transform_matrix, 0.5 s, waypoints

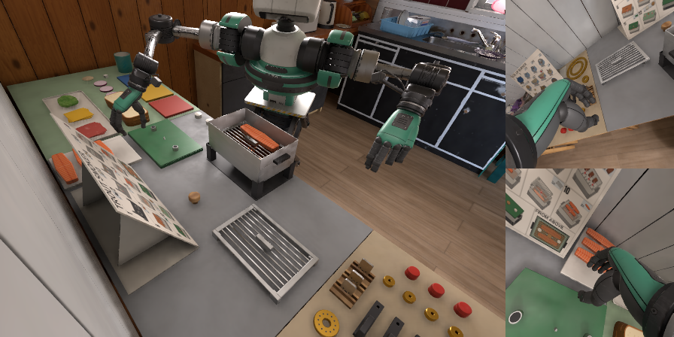R 504 -374 107, 0 8 -100, 90 -44 -3, 54, tips 15 12 124, 21 81 125, 4 81 125, -12 81 122, -28 84 109. L 480 401 233, -1 0 -100, -97 26 1, 24, tips 15 -28 125, 23 -67 125, 6 -67 125, -10 -40 66, -21 -40 59. Base. Camera 1096 291 638, -72 -25 -65, -39 92 7
right matrix: 0.437 0.900 0.000 0.504 0.897 -0.435 0.075 -0.374 0.068 -0.033 -0.997 0.107; gripper: 0.054; thumb: 0.015 0.012 0.124; index: 0.021 0.081 0.125; middle: 0.004 0.081 0.125; ring: -0.012 0.081 0.122; little: -0.028 0.084 0.109
left matrix: -0.258 -0.966 -0.008 0.480 -0.966 0.258 -0.005 0.401 0.006 0.006 -1.000 0.233; gripper: 0.024; thumb: 0.015 -0.028 0.125; index: 0.023 -0.067 0.125; middle: 0.006 -0.067 0.125; ring: -0.010 -0.040 0.066; little: -0.021 -0.040 0.059
base: 0.000 0.000 0.000

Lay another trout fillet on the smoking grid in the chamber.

right matrix: 0.440 0.898 0.006 0.550 0.896 -0.439 0.072 -0.481 0.067 -0.026 -0.997 0.072; index: 0.021 0.082 0.125; ring: -0.012 0.082 0.122
left matrix: -0.258 -0.966 -0.009 0.480 -0.966 0.258 -0.007 0.401 0.009 0.007 -1.000 0.233; gripper: 0.023; ring: -0.010 -0.040 0.065
